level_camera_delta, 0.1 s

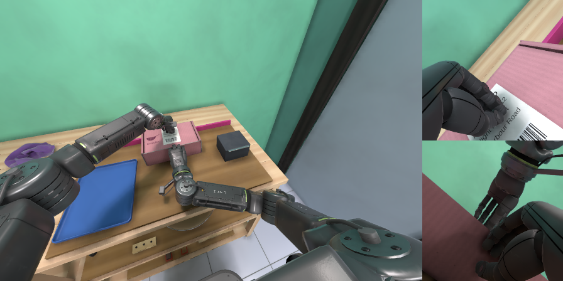R -160 458 422, -27 57 78, -19 -82 54, 13, tips 13 26 104, 18 52 105, 4 52 105, -11 53 102, -23 55 92. L -184 423 530, 8 99 14, -1 14 -99, 0, tips 12 -39 103, 18 -44 106, 3 -43 104, -10 -41 102, -24 -43 92. Base. Camera 526, 0 67 74, 100 0 0

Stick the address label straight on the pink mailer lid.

R500501502500500500501t500499500i501501501m500501500r500500500l500500500 L511505468499500499500t501496499i499505498m501502500r500500500l500500500 B500500500
